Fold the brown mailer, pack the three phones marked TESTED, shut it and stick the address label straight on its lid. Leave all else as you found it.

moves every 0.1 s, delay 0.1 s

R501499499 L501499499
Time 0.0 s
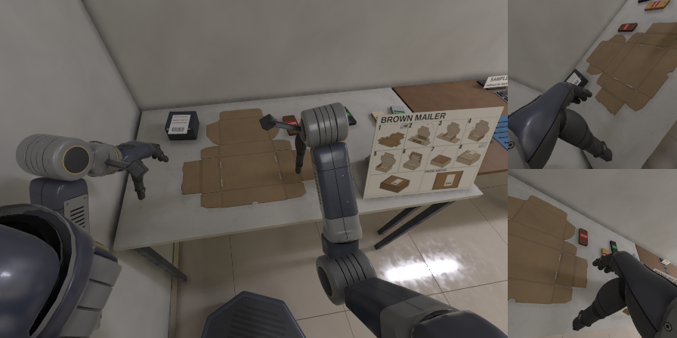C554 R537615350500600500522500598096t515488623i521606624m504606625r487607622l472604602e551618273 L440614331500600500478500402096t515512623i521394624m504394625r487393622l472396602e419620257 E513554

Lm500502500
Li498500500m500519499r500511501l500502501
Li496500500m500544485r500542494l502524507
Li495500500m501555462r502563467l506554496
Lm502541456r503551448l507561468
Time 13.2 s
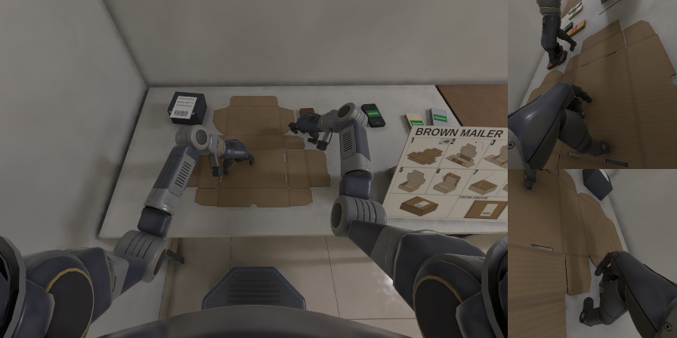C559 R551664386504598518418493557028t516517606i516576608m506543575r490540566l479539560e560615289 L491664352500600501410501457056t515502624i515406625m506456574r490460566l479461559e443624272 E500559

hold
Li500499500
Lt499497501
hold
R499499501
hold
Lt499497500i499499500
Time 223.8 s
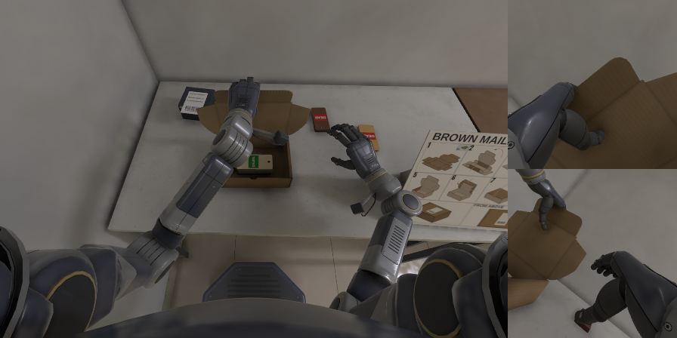C560 R565633349459554573474416547083t515498624i521596626m504596625r488597622l472597606e553628238 L504612373508575566489566426043t514483624i521426625m504424625r487428622l472420609e448625268 E500560

L500521492t500506500i500496500m500495500r500495500
L500523494501499498500t501512500i500485500m500488500r500485500l500487498
L500518496506499497500t501518500i500477499m500481500r500481500l499482495
L500516497508500497500t501522499i500469496m500477500r500477500l499477491
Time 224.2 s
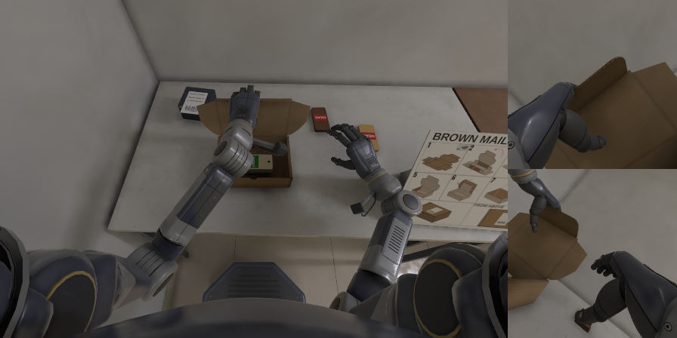C560 R565633349459554573474416548083t515498624i521596626m504596625r488597622l472597606e553628238 L504618369508574566489567426065t514493624i521413625m504414625r487416622l471410608e448627262 E500560

L500514499512500497500i500477495r500484499l501483491
L499512503516500496500i500488496r500489499l502489493
L500512504516501496500i500503501r500494499l502495496
L501512504515501497500i500505502m500499500
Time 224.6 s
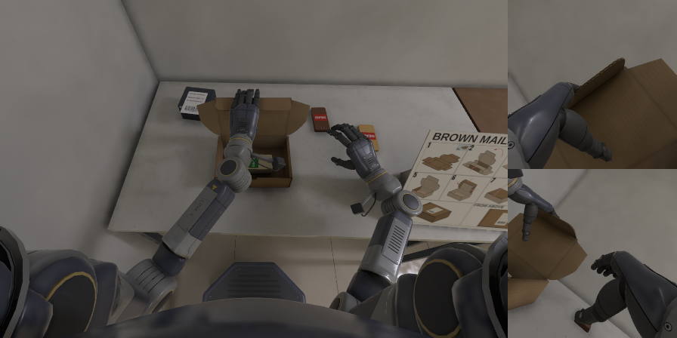C560 R564633349459554573474416547083t515498624i521596626m504596625r488597622l472597606e553628238 L504622370510560580492580441096t515512623i521387621m504394625r487395622l472390598e449628254 E500560

L501510502510501498500i500507503l500499499
Li500508503l500500499
Li500509504l500501500
Li500511504l499501501
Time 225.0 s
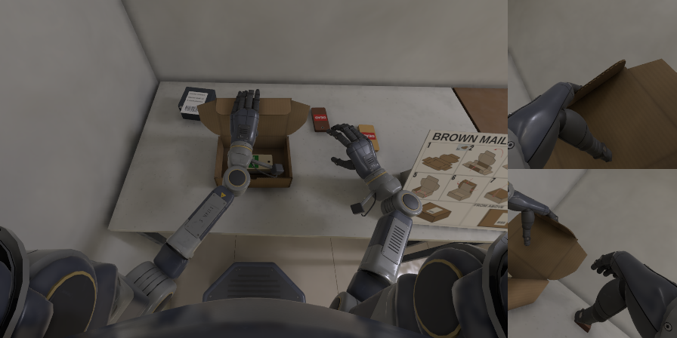C560 R565633349459554573474416547083t515498624i521596626m504596625r488597622l472597606e553628238 L504623371511549586493587451096t515512623i521387621m504394625r487393621l473392600e449628253 E500560

Lt500493501i500510504m500503500r500503500l499501501
L499504498493500500500t500490502i500507503m500505500r500506500l499502501
L498501496487500501500i500506502m500505500
L498498494484500502500i500507503m500505500r500505500
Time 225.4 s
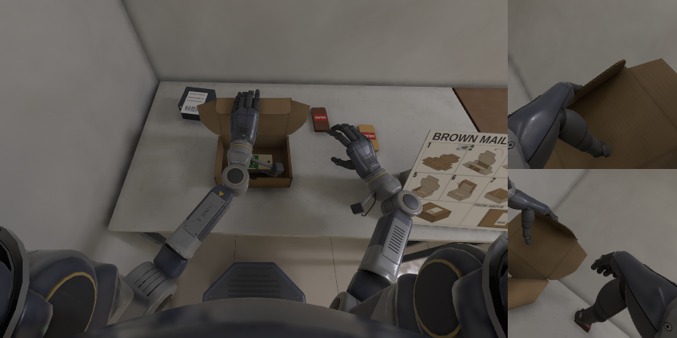C560 R564633349459554573474416547083t515498624i521596626m504596625r488597622l472597606e553628238 L504623371511555583493584446096t515505624i521387621m504397625r487398621l472395602e449628253 E500560

L498497493482500502500m500505500r500505500
L498498492481500502500t500496500i500509503m500501500r500502500l500500501
L499497491481501503500t501481501i499515505m500504500l500501501e496497521
L499490489484501502500t501476501i499517506m500504501
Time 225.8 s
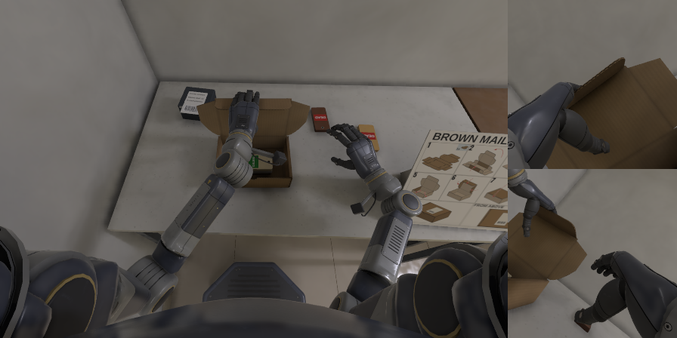C560 R564633349459554573474416547083t515498624i521596626m504596625r488597622l472597606e553628238 L504621367509574567491567427089t515500625i521391623m504402625r487402621l472395602e449628256 E500560

L499479486t501479499i499519505m500508500r500501500
L500467484t500515498i500509500m500499500r500502500l499505503
L500454485m500498500l500506503
L492452483t499520499i501495497
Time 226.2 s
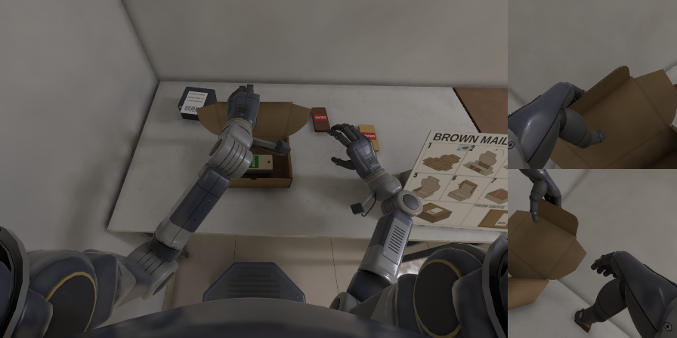C560 R564633349459554573474416548083t515498624i521596626m504596625r488597622l472597606e553628238 L504610361508581559490559420066t516489625i521409627m504406625r487403621l472400605e448627263 E500560

L479459481i500496499m500499500
L466474478501502500500
L456489477504505499500
L452499477506507498500
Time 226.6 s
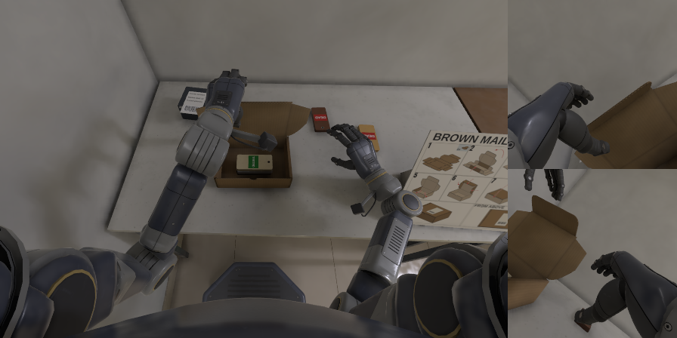C560 R564633349459554573474416548083t515498624i521596626m504596625r488597622l472597606e553628237 L493595352510580559488560421083t515502624i521404625m504404626r487404621l472403606e448626265 E500560

L452502478506507498500
L455505482506506498500
L459511489506506498500
L461517494506506498500
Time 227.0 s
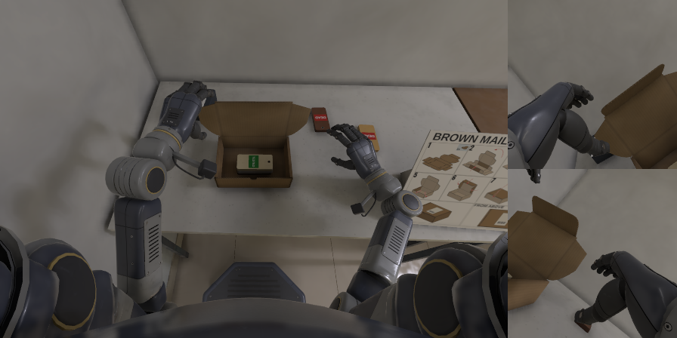C560 R565633349459554573474416547083t515498624i521596626m504596625r488597622l472597606e553628238 L473596345519574565483568428083t515502624i521404625m504404626r487404621l472403606e454628238 E500560

L462523498506507498500
L462527500507507498500
L464533503508507498500
L467538505508507498500
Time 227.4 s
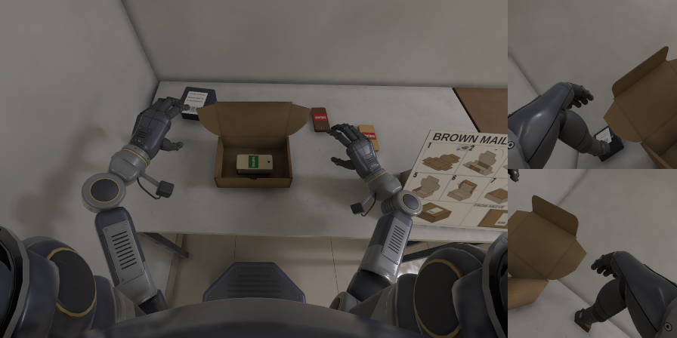C560 R565633349459554573474416548083t515498624i521596626m504596625r488597622l472597606e553628238 L456607344527567570478575437083t515502624i521404625m504404626r487404621l472403606e462626230 E500560

L473541506507507498500
L481544507507507498500
L487541507506506498500
L491533506505505499500
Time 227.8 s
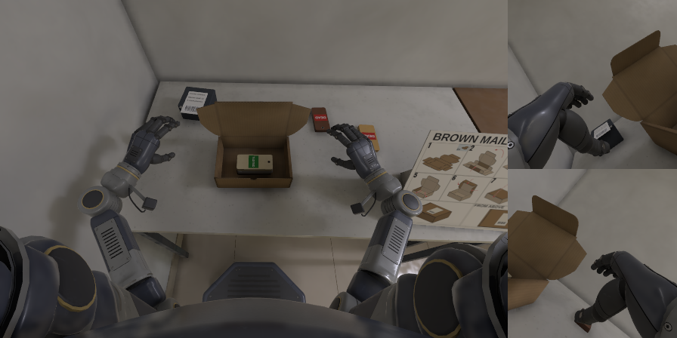C560 R565633349459554573474416548083t515498624i521596626m504596625r488597622l472597606e553628238 L446626348537558573475582448083t515502624i521404625m504404626r487404621l472403606e461627235 E500560

L495520503503503499500
L499508501
hold
hold
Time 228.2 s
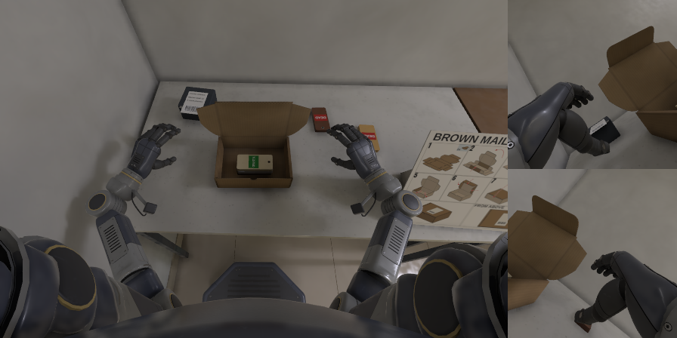C560 R565633349459554573474416548083t515498624i521596626m504596625r488597622l472597606e553628238 L444633349540554574475584452083t515502624i521404625m504404626r487404621l472403606e458628239 E500560

hold
L500500499
R499500501 L501500501500501500500
R496499509500498500500 L503500509500502500500
R493499518500497500500 L507500517500503500500
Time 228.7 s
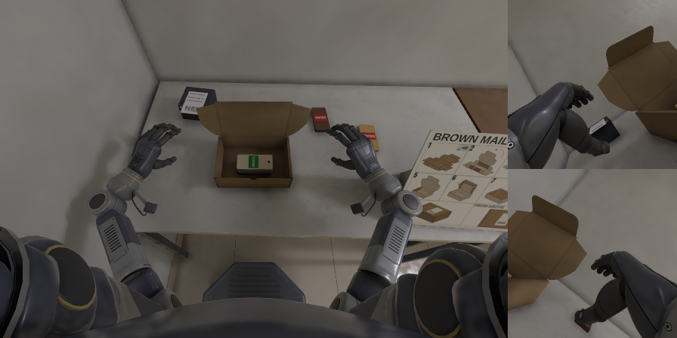C560 R564633349459554573474416548083t515498624i521596626m504596625r488597622l472597606e553628238 L444633350541554573474584452083t515502624i521404625m504404626r487404621l472403606e458628239 E500560

R491500525500497500500 L509500524500503501500
R489500528500496500500 L510500528500504501500
R489499527500496500500 L510499527500504500500
R490499525500496500500 L510499525501504500500
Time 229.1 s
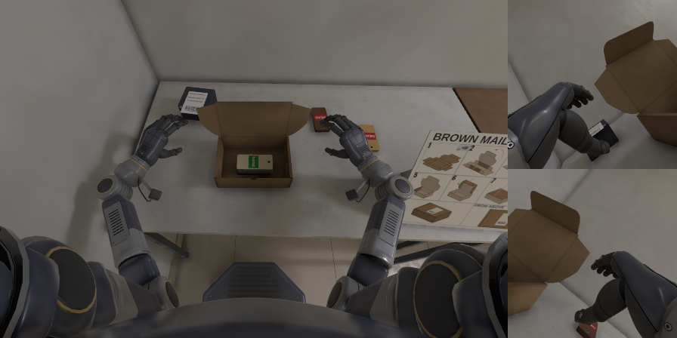C560 R560634360455554571471416546083t515498624i521596626m504596625r488597622l472597606e556628247 L448634360544555571471584453083t515502624i521404625m504404626r487404621l472403606e452628247 E500560

R492499522500497500500 L509499521501503500500
R492499517500498500500 L508499516500502500500
R490499507 L509499507
R488499499 L512499499
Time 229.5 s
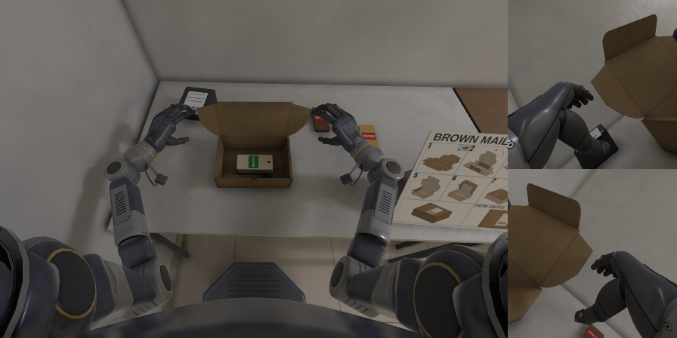C560 R556633370452555569469416545083t515498624i521596626m504596625r488597622l472597606e559628256 L452634369548555569469584455083t515502624i521404625m504404626r487404621l472403606e448628254 E500560

R487499495501502500500 L513499494500498500500
R488499493501504500500 L513499493500496500500
R488499492500507500500 L513499492501493500500
R487500490500509500500 L514500490501491500500
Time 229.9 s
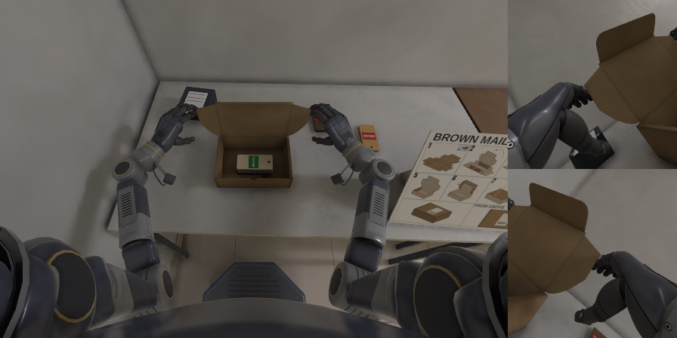C560 R551633369454554570470416545083t515498624i520595626m504596625r488597622l472597606e558628252 L457634369546555570470584454083t515502624i520404625m504404626r487404621l472403606e450628251 E500560

R486500489500510499500i502501500 L514500489500490500500i502500500
R485499488500509499500 L515499488500491501500i503499500
R483499488501506499500i503502499 L517499488500494501500
R484500489501504498500i504502499 L515500489500496502500
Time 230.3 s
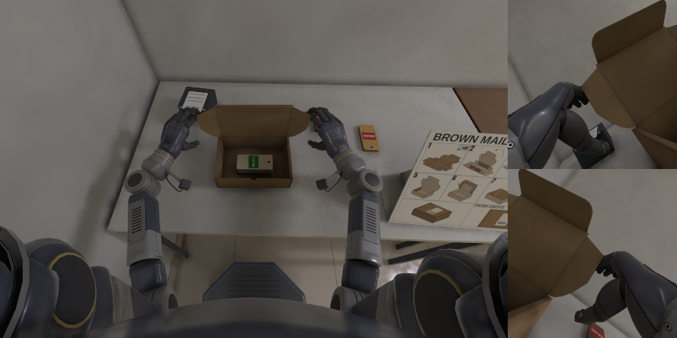C560 R548633365465554576479416550083t515498624i518595626m504596625r488597622l472597606e556628240 L461633365535554576479584450083t515502624i518405625m504404626r487404621l472403606e454628240 E500560

R489501489i504501500 L511501489i503500500
R490500488 L510501489i503501500
R491500488500500499500 L509500488
R491500488i502499500 L509500488
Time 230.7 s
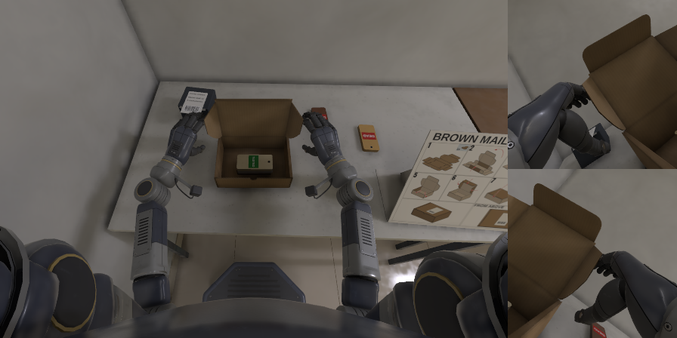C560 R543633360468554578480416550084t515498624i522597625m504596625r488597622l472597606e556627233 L465633360532555578480584449083t515502624i522403625m504404626r487404621l472403606e457627234 E500560

R491500488i501499500 L509499488501500500500
R490499489 L510499488
R489499489 L510499489i500499500
R488499491500499500500i501501500 L511499491500501501500
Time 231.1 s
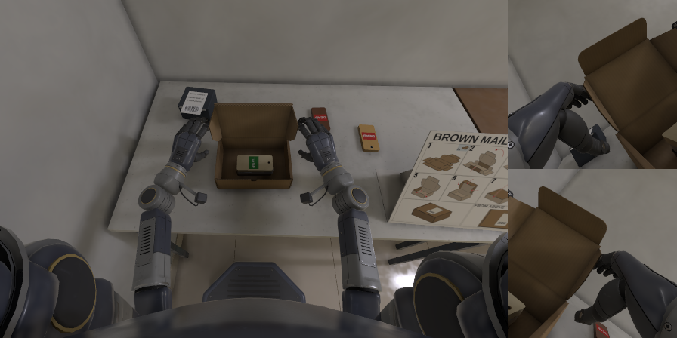C560 R540634356469554578480416551083t515498624i522595625m504596625r488597622l472597606e556626228 L469634356531554578481584449082t515502624i522405625m504404626r487404621l472403606e459626228 E500560

R487500494500495500500 L513500494500505501500
R486499498500491499500 L515500497500509501500
R486499502500489499500i503502500 L514499502500511500500i503497500
R488500506500490500500 L512500505500510500500i503497500
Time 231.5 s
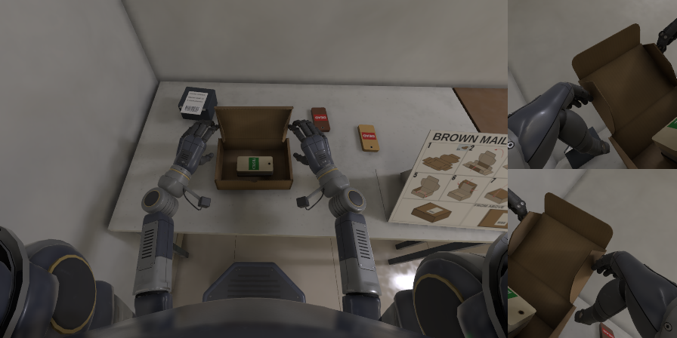C560 R535633354464555576477416550082t515498624i520595625m504596625r488597622l472597606e556626227 L474634353535555576477584450082t515502624i520405625m504404626r487404621l472403606e458626227 E500560

R489500508500492500500i502502500 L510500508500508501500
R491499508500495500500 L509499509500505501500
R495499504 L505499505
hold
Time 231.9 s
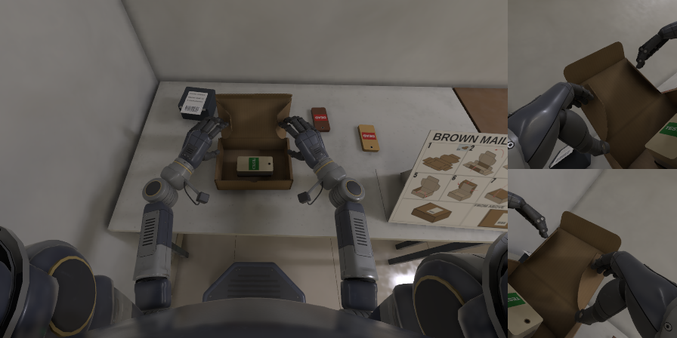C560 R530633357456554571472416547083t515498624i522596626m504596625r488597622l472597606e557627233 L479633356544555571472584453084t515502624i522403626m504404626r487404621l472403606e456627234 E500560

R500500499i500501499 Li501500500
hold
hold
Ri499500500 Li500500499
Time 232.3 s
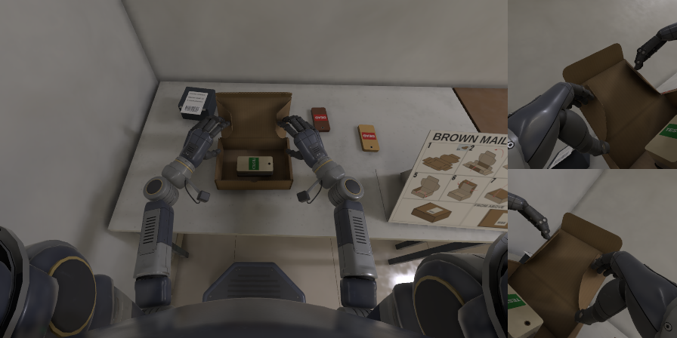C560 R529633357455554571472416546083t515498624i522597625m504596625r488597622l472597606e557627234 L479633357544555571471584453084t515502624i522403626m504404626r487404621l472403606e456627234 E500560

R501500500 L501500500i499501500
R501500501 L501500501
Ri499499501
hold
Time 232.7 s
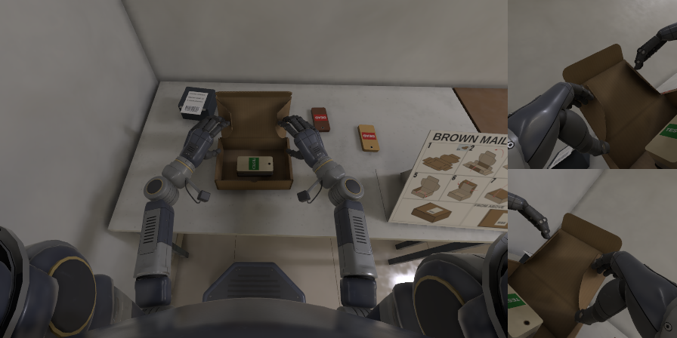C560 R530633357455554571472416546084t515498624i521597625m504596625r488597622l472597606e557628234 L479633357544555571471584453083t515502624i521403625m504404626r487404621l472403606e456627234 E500560

L500500499
Li500501500
R506499491500502499500i500499500 L495500491500498500500
R514499479500505499500 L486500479500494500500
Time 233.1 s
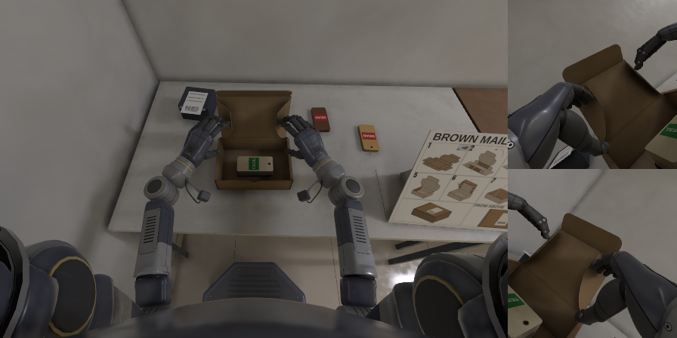C560 R530633357455554571472416546083t515498624i521596626m504596625r488597622l472597606e557628234 L479634357544555571471584453083t515502624i521404625m504404626r487404621l472403606e456627234 E500560

R523500478500507500500 L477499477500492500500
R530499486500508500500 L471499486501492500500
R534500498500503500500 L466500497500497500500
R535500507500496500500 L464500506500504500500
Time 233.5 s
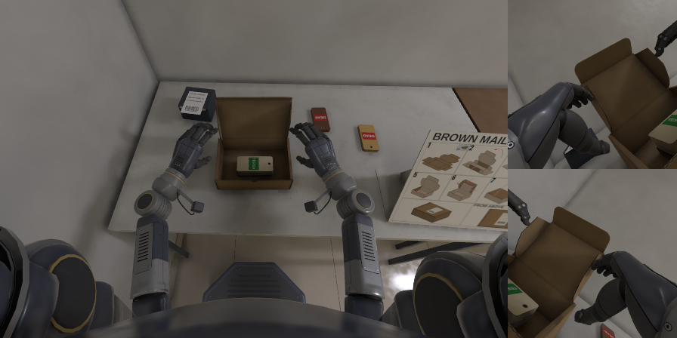C560 R539633350463555575476416549083t515498624i521595626m504596625r488597622l472597606e555625226 L470633350536554576477584451083t515502624i521405625m504404626r487404621l472403606e460625226 E500560

R534500512500490500500 L466500512499510500500
R532499513499487501500 L468499514499513499500
R521494513495489505500 L478494513495511496500
R505487513489492509500 L494487512490507491500
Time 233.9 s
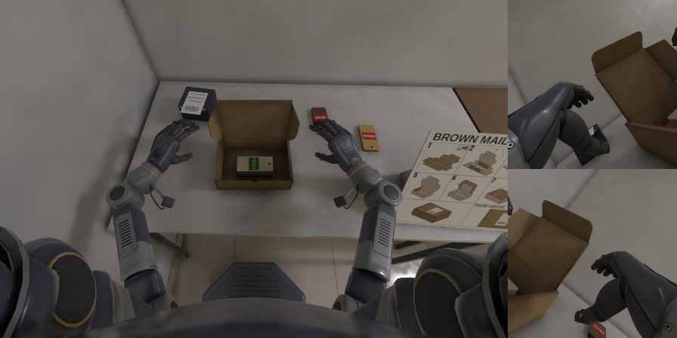C560 R554633354454555570471416546083t515498624i521595626m504596625r488597622l472597606e555628240 L455633354546554570471584454083t515502624i521405625m504404626r487404621l472403606e456628240 E500560

R496483512486494511500 L504483512487505489500
R494483512486496511500 L507483512486505488500
R494483513486496512500 L506483513486505488500
R493483514486495512500 L506484514486505488500
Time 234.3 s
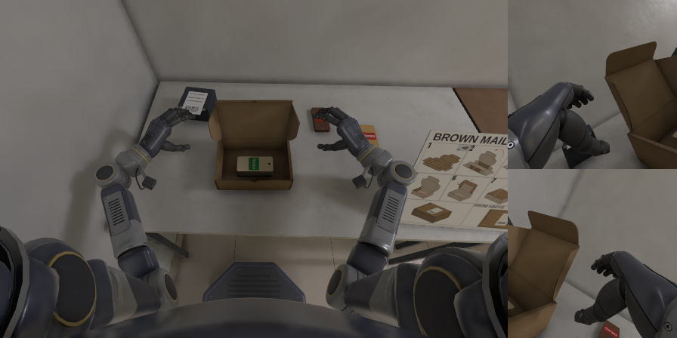C560 R554627360439558554478422558083t515498624i521595626m504596625r488597622l472597606e557628253 L455627359561557555479578442083t515502624i521405625m504404626r487404621l472403606e451628250 E500560

R494484514486495512500 L506483514486504488500
R494484513486496512500 L506484513485504488500
R494484513486496512500 L506484513486505488500e487495521
R494484513486495511500 L506484513486505488500
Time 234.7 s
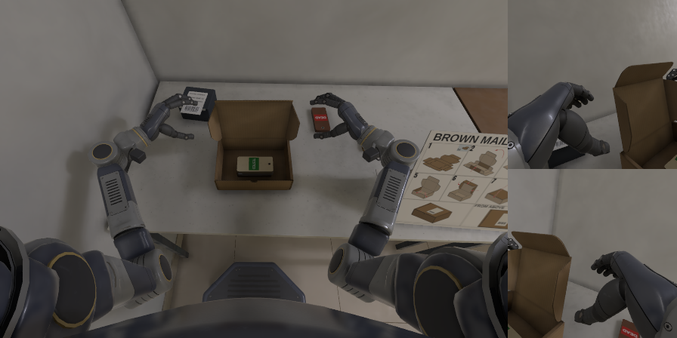C560 R550620365425555537487433573083t515498624i521595626m504596625r488597622l472597606e559626263 L458621365574555537487567427083t515502624i521405625m504404626r487404621l472403606e447627260 E500560

R495488509490496508500 L504488509490503492500
R498494503496499504500 L503494504496501496500
R500498499499500501500 L501498499499500499500
hold
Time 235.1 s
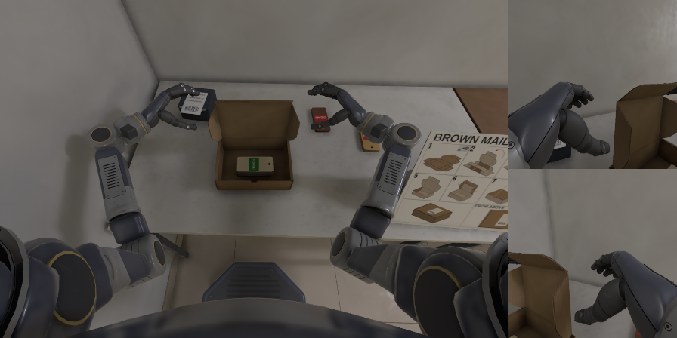C560 R548616369417550525490443582083t515498624i521595626m504596625r488597622l472597606e561624270 L461616368583550526491557418083t515502624i521405625m504404626r487404621l472403606e443625266 E500560

hold
hold
R493500500500496500500t500505500i500496500m500495500r500495500l500496502 L507500500500504500500t500494500i500505500m500505500r500506500l500501501
R486500500500493500500t500512500i500489500m500488500r500488500l500489503 L514500500500508500500t500487500i500512500m500512500r500513500l500507503
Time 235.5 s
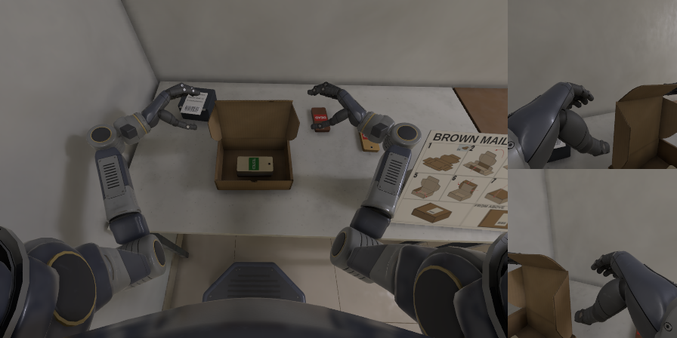C560 R548615369417550524490443582083t515498624i521595626m504596625r488597622l472597606e561624270 L461616368583550526491556418083t515502624i521405625m504404626r487404621l472403606e443625266 E500560

R484500500500491500500t500512500i500489500m500488500r500488500 L516499501501509500500i500512500m500512500r500513500l500508503
R484499499500491500500t499512500i500490500m500488500r500488500l500489501 L516500500500509500500t500488500i500512500m500512500r500512500l500512502
R484499499501492500500t499511500i500489500m500488500r500488500l500489500 L516500499500509500500t500489500i500511500m500512500r500511500l500512500
R484501498501492500500t500501500i500499500m500499500r500495500l500496500 L516500498500508500500t500496500i500503500m500501500r500505500l500508500
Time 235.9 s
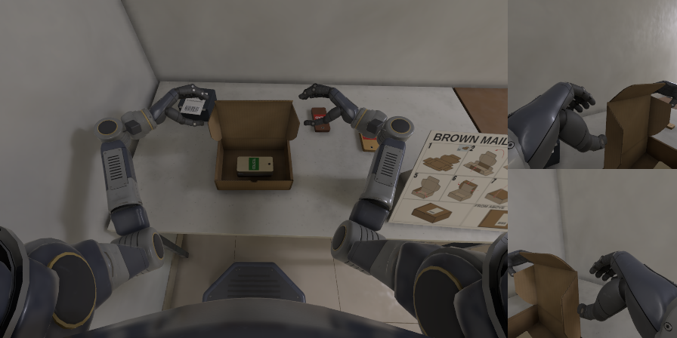C560 R542616369415550514480444580058t515510624i521584626m504583625r488583622l472585609e561623274 L467616368585550515481556420057t515489624i521418625m504417626r487418621l472413610e442624271 E500560

R485501497500493500500t501510499i500495499m500498499r500496500l500496500 L515500497500507500500t501481497i500510499m500505499r500504500l500506500
R485501497500493500500t500503500i500496500m500497500r500498500 L515501497500506500500t500498500i500503500m500503500l500503500
R484502496500493500500r500497500 L516502497501506500500t500498500m500502500
R485502496500494500500t500502500i500499500m500500501 L515502496500506500500t501488498i500508499m500505499r500506500l500505500
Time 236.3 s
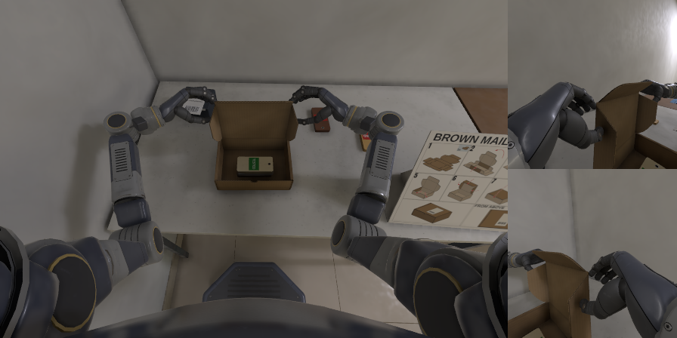C560 R535616368414550504471443577043t515519624i521577625m504577625r488576622l472577609e561622277 L474616368586550505472556422034t515475623i521428625m504424625r487425621l472423609e442622274 E500560

R491503496t501514498i500493499m500498500 L509503495500504500500t501503501i500499500m500501500r500501500l500501500
R497502495t502524494i500488497m500495498 L503502495m500501500r500499500l500499500
R500502494t502520495i500490498r500496500l500495500 L501503494t501508501i500496500
R501502493t500492501i501503500m500501500r499500500l500499500 L500503493t500506500
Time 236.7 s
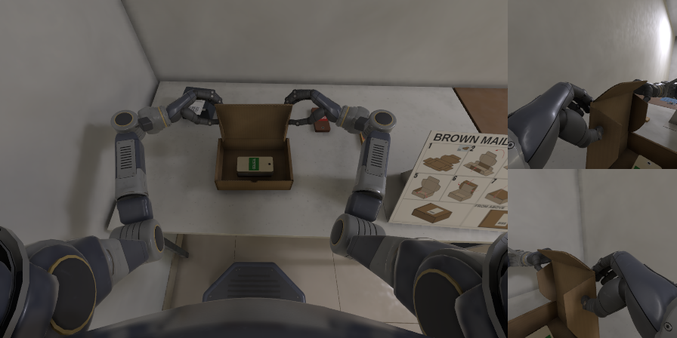C560 R531618366414550500467443575030t515527623i521571625m504574625r488574622l472577609e561622277 L478617366587550500467557424035t515477624i521427625m504426625r487427622l472425609e442622274 E500560

R501504490t499484503i501505501m500503501r500501500 L500505489
R501507486t499481503i501506501 L500507486
R500509483t500488502 L499508484t501500500i500501500
R500509483i499500500 L499508484
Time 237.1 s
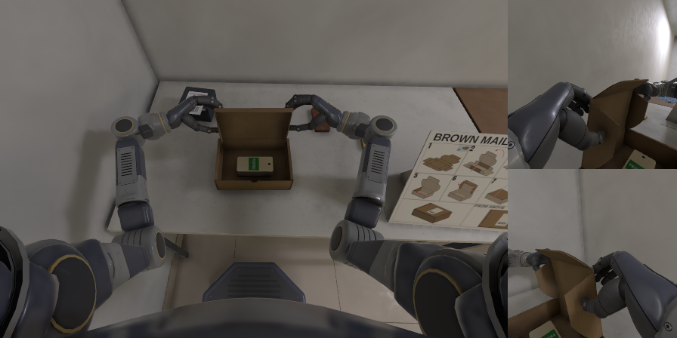C560 R531620362414550500467443575040t515519624i521575625m504574625r487574622l472575609e560623273 L478620362586550500467557424042t515483624i521425625m504426625r487425622l472424609e443624271 E500560

R500509484t500501500r500498500l500498500 L500510484t501499500
R500510485t501513498i499495499m500499500r500495500l500496500 L501511484t501498500
R500512486t502523496i500491499m500496500 L501511485i500502500
R500512487t503530492i500486497m500494498 L501512486
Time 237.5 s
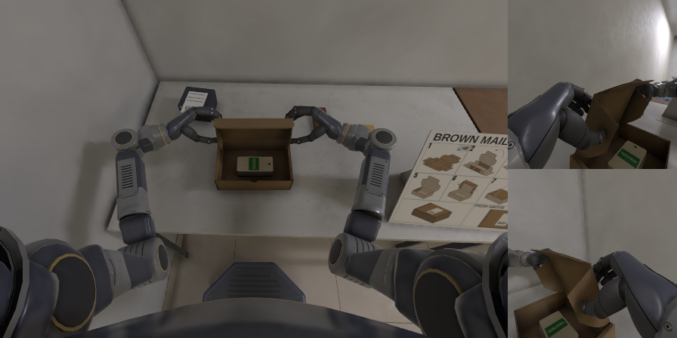C560 R531624356413550500467443575043t514516625i521576625m504574625r488572622l472574609e559626267 L478624355587550501468557424041t515482624i521425625m504426625r487425622l472424609e445626264 E500560

R500513487t502519495i500489498m500496499 L501513488t500498500i500503500
R500513488t500505499m500496500r500497500l501496500 L500513489
R500509493t499495503i500494500m500498501r500496500 L500508493i500501500
Rt499493503i500496500m500499501r500496500l500496500
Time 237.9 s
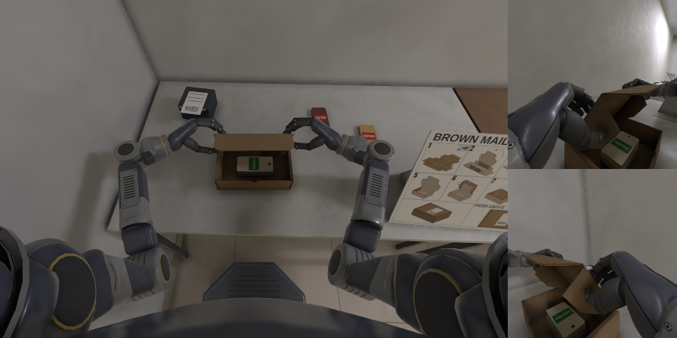C560 R531629351413550500467443575016t516538620i521570624m504568624r488569622l472571609e559627262 L478630350587550501467557424039t515481624i521427625m504426625r487425622l472424609e447627260 E500560

Rt499494502r500497500l500497500 Li500499500
Rt500496501r500498500
Rt500496501i500498500 Lt501498500
Rl500499500
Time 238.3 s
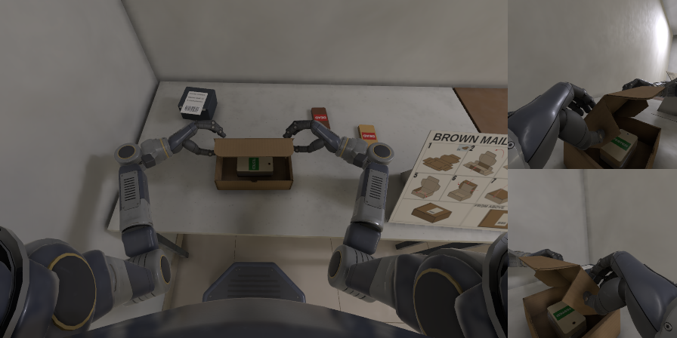C560 R532630350413550500467443575022t515531623i521569625m504568625r488564622l472566609e558627261 L478631350587550500467557424040t515481624i521427625m504426625r487425622l472424609e447627259 E500560

Rt501497501i500499500 Lt501497500
L500498499
hold
Rm500501500
